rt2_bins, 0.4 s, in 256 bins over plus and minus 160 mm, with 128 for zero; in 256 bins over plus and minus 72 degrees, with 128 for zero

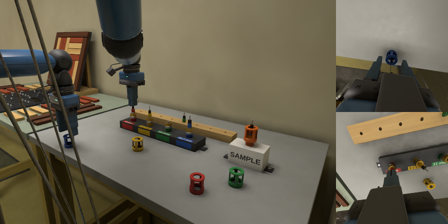R 469 154 957, 0 0 -100, 0 -100 0, 2. L 210 197 910, 0 0 -100, -1 -100 0, 54. Base. Camera -167 -515 1203, 76 58 -30, 61 -79 0

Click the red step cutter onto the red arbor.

0 128 128 118 128 128 128 255 128 128 128 128 128 128 108 128 128 128
